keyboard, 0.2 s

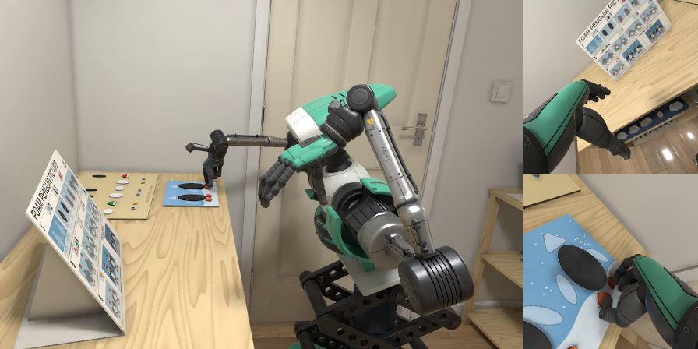R -168 552 1589, 3 100 -7, -31 8 95, 14, tips 18 26 107, 17 67 107, 6 43 74, -10 41 65, -22 39 59. L 83 289 793, -1 100 0, 99 1 13, 96, tips 15 12 123, 21 -106 124, 4 -106 125, -13 -107 122, -28 -104 102. Base. Camera 561, 2 29 96, 100 -7 0

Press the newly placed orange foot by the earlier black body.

R> r3
